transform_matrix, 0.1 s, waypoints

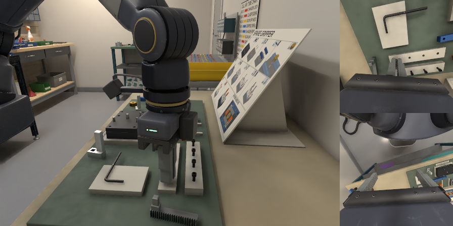R 273 -121 320, 0 0 -100, 0 100 0, 110. L 591 87 36, 0 0 -100, 3 100 0, 5. Base. Camera 693 -208 266, -29 89 -36, 95 31 -1
right matrix: -1.000 0.000 -0.002 0.273 0.000 1.000 0.000 -0.121 0.002 0.000 -1.000 0.320; gripper: 0.110
left matrix: -0.999 0.033 -0.004 0.591 0.033 0.999 -0.001 0.087 0.003 -0.001 -1.000 0.036; gripper: 0.005
base: 0.000 0.000 0.000

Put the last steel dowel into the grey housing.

right matrix: -1.000 0.000 -0.001 0.273 0.000 1.000 -0.001 -0.121 0.001 -0.001 -1.000 0.320
left matrix: -0.999 0.036 -0.001 0.591 0.036 0.999 0.004 0.086 0.001 0.004 -1.000 0.045; gripper: 0.000
